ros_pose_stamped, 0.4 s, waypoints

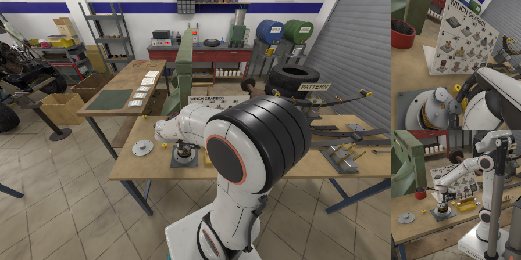R 488 -56 89, 0 0 -100, 36 -93 0, 15, tips 24 41 154, 25 91 155, 9 64 89, -14 61 80, -31 59 72. Base. Camera 16 122 720, 66 -31 -69, -42 -91 0
pose: {position: {x: 0.4879, y: -0.0555, z: 0.0894}, orientation: {x: 0.984, y: 0.181, z: 0.001, w: 0.001}}
gripper: {position: 0.0148}
thumb: {thumb_x: 0.0242, thumb_y: 0.0412, thumb_z: 0.1540}
index: {index_x: 0.0247, index_y: 0.0908, index_z: 0.1554}
middle: {middle_x: 0.0093, middle_y: 0.0639, middle_z: 0.0887}
ring: {ring_x: -0.0142, ring_y: 0.0607, ring_z: 0.0795}
little: {little_x: -0.0311, little_y: 0.0593, little_z: 0.0723}
base: {forward: 0.0000, left: 0.0000, turn_left: 0.000}

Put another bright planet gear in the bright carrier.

pose: {position: {x: 0.4875, y: -0.0547, z: 0.0821}, orientation: {x: 0.984, y: 0.180, z: 0.002, w: 0.001}}
gripper: {position: 0.0000}
thumb: {thumb_x: 0.0260, thumb_y: 0.0573, thumb_z: 0.1479}
index: {index_x: 0.0276, index_y: 0.0750, index_z: 0.1485}
middle: {middle_x: 0.0093, middle_y: 0.0640, middle_z: 0.0886}
ring: {ring_x: -0.0143, ring_y: 0.0607, ring_z: 0.0788}
little: {little_x: -0.0304, little_y: 0.0589, little_z: 0.0727}
